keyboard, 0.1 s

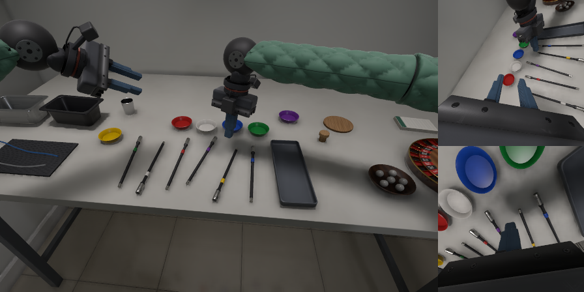R 30 399 544, -12 98 -13, 87 4 -48, 0. L -206 250 548, 71 55 44, 10 54 -84, 31. Camera 460, 0 64 77, 100 0 0

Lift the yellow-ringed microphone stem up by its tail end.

R> d4 f5 s4 i1 q2 l1 z18
